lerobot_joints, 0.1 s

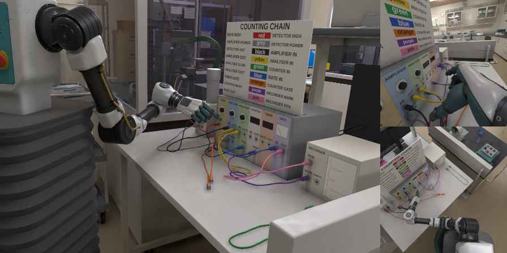R joints 20 5 81 -65 -98 131, 459 -438 956, 37 -65 -66, -67 -68 30, 72, tips 15 -12 123, 15 105 124, 7 44 75, -10 40 66, -21 39 59. Torso joints 380. Base. Camera -720 -744 1266, 91 30 -27, 32 -95 3
{"j1.pos": 19.6, "j2.pos": 5.0, "j3.pos": 80.6, "j4.pos": -65.4, "j5.pos": -98.4, "j6.pos": 130.6, "grip.pos": 75, "thumb_x.pos": 14.9, "thumb_y.pos": -11.9, "thumb_z.pos": 123.0, "index_x.pos": 14.6, "index_y.pos": 105.2, "index_z.pos": 123.7, "middle_x.pos": 6.7, "middle_y.pos": 44.0, "middle_z.pos": 74.6, "ring_x.pos": -9.8, "ring_y.pos": 40.3, "ring_z.pos": 66.1, "little_x.pos": -21.4, "little_y.pos": 39.1, "little_z.pos": 59.3, "t1.pos": 380.2, "forward.pos": 0.0, "left.pos": 0.0, "turn_left.pos": 0.0}

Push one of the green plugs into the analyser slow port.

{"j1.pos": 19.4, "j2.pos": 5.1, "j3.pos": 81.0, "j4.pos": -65.4, "j5.pos": -98.4, "j6.pos": 130.5, "grip.pos": 75, "thumb_x.pos": 15.0, "thumb_y.pos": -12.1, "thumb_z.pos": 123.4, "index_x.pos": 14.7, "index_y.pos": 105.4, "index_z.pos": 123.6, "middle_x.pos": 6.2, "middle_y.pos": 44.0, "middle_z.pos": 75.0, "ring_x.pos": -9.8, "ring_y.pos": 40.3, "ring_z.pos": 65.9, "little_x.pos": -21.2, "little_y.pos": 39.1, "little_z.pos": 59.3, "t1.pos": 380.2, "forward.pos": -16.2, "left.pos": -25.4, "turn_left.pos": -5.0}
